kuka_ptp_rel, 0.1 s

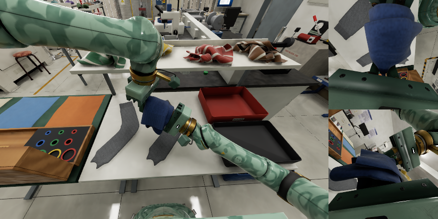R joints 31 33 -51 125 149 0 173, 437 22 229, 44 85 30, 7 -37 93, 5. L joints 128 16 -107 104 140 -99 -5, 447 53 218, 6 13 -99, -89 46 0, 18. Torso joints 271. Base. Head -3 48. Camera 173 -4 504, 67 -3 -74, -5 -100 0

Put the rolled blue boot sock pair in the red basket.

R: GRIP(0.3)
L: GRIP(12.9)
